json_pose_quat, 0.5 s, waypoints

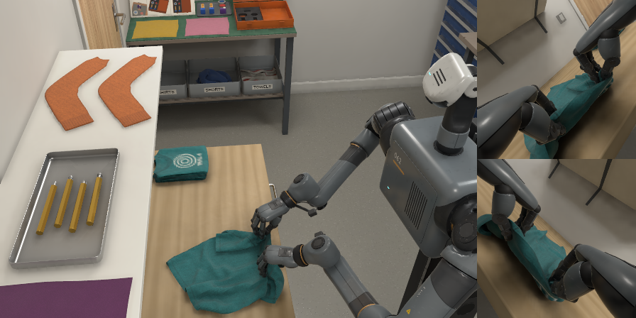R 429 -277 42, 33 6 -94, 93 16 33, 0, tips 15 39 123, 24 48 124, 6 53 125, -13 50 122. L 448 -138 45, 30 -16 -94, -84 42 -34, 1, tips 18 -35 124, 24 -52 125, 6 -52 125, -13 -50 122. Base. Camera 732 770 1273, -16 -75 -64, -97 22 -2
{"right": {"position": [0.429, -0.277, 0.042], "rotation": [0.108, 0.633, 0.755, 0.130], "gripper": 0.000, "thumb": [0.015, 0.039, 0.123], "index": [0.024, 0.048, 0.124], "middle": [0.006, 0.053, 0.125], "ring": [-0.013, 0.050, 0.122]}, "left": {"position": [0.448, -0.138, 0.045], "rotation": [0.089, -0.519, 0.837, -0.148], "gripper": 0.001, "thumb": [0.018, -0.035, 0.124], "index": [0.024, -0.052, 0.125], "middle": [0.006, -0.052, 0.125], "ring": [-0.013, -0.050, 0.122]}, "base": [0.000, 0.000, 0.000]}

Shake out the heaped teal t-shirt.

{"right": {"position": [0.430, -0.278, 0.043], "rotation": [0.108, 0.633, 0.756, 0.130], "gripper": 0.060, "thumb": [0.017, 0.008, 0.123], "index": [0.027, 0.084, 0.124], "middle": [0.006, 0.084, 0.125], "ring": [-0.016, 0.083, 0.121]}, "left": {"position": [0.449, -0.138, 0.045], "rotation": [0.089, -0.519, 0.837, -0.149], "gripper": 0.060, "thumb": [0.017, -0.009, 0.123], "index": [0.027, -0.084, 0.124], "middle": [0.006, -0.084, 0.124], "ring": [-0.016, -0.083, 0.121]}}
